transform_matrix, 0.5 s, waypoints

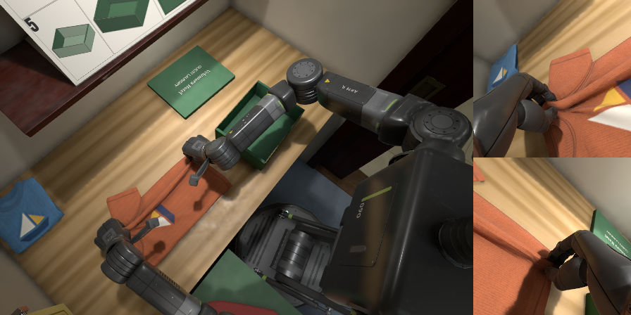R 517 -63 15, 1 0 -100, 98 -19 1, 0, tips 16 44 122, 21 59 125, 4 56 125, -13 53 122, -28 55 109. L 586 244 15, 1 0 -100, -98 22 -1, 0, tips 14 -48 120, 21 -59 125, 2 -57 124, -13 -53 122, -27 -55 109. Base. Camera 296 172 857, 11 -34 -93, -89 -45 6
right matrix: 0.189 0.982 0.006 0.517 0.982 -0.189 0.002 -0.063 0.003 0.006 -1.000 0.015; gripper: 0.000; thumb: 0.016 0.044 0.122; index: 0.021 0.059 0.125; middle: 0.004 0.056 0.125; ring: -0.013 0.053 0.122; little: -0.028 0.055 0.109
left matrix: -0.218 -0.976 0.008 0.586 -0.976 0.218 -0.002 0.244 0.000 -0.008 -1.000 0.015; gripper: 0.000; thumb: 0.014 -0.048 0.120; index: 0.021 -0.059 0.125; middle: 0.002 -0.057 0.124; ring: -0.013 -0.053 0.122; little: -0.027 -0.055 0.109
base: 0.000 0.000 0.000

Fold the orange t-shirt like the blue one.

right matrix: 0.149 0.989 0.022 0.502 0.989 -0.149 -0.004 -0.059 0.000 0.023 -1.000 0.037; thumb: 0.021 0.081 0.098; index: 0.020 0.034 0.114; middle: 0.005 0.044 0.119; ring: -0.013 0.052 0.122; little: -0.028 0.054 0.109
left matrix: -0.141 -0.990 0.012 0.571 -0.990 0.141 0.004 0.250 -0.006 -0.011 -1.000 0.037; thumb: 0.021 -0.079 0.100; index: 0.019 -0.034 0.114; middle: 0.005 -0.046 0.119; ring: -0.013 -0.054 0.122
